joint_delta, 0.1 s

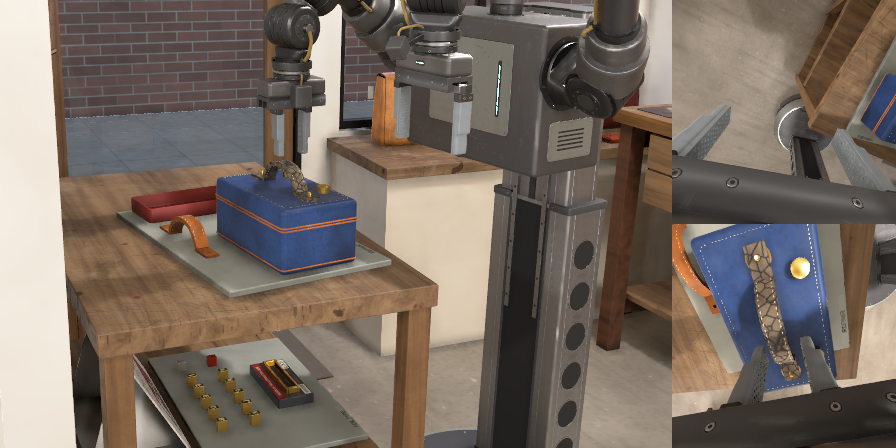R joints 128 6 -118 101 -59 33 -81, 492 -62 201, 0 0 -100, -100 8 0, 36. L joints 143 32 -131 100 -75 41 148, 505 310 292, 0 0 -100, 0 -100 0, 110. Torso joints 706. Base. Camera 1416 1322 586, -57 -77 -30, -81 59 2

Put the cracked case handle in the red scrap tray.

R501509490498500500472500 L501502500502500500500500
